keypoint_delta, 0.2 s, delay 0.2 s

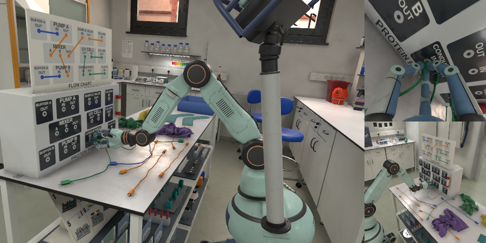R -367 394 1035, -94 24 26, 12 -48 87, 7, tips 0 -11 146, 9 6 146, -11 6 146. Base. Camera 455, 2 25 97, 100 -8 0

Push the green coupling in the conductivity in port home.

R491500503497516473504486529t500532475i463478463m539477460 B500500500
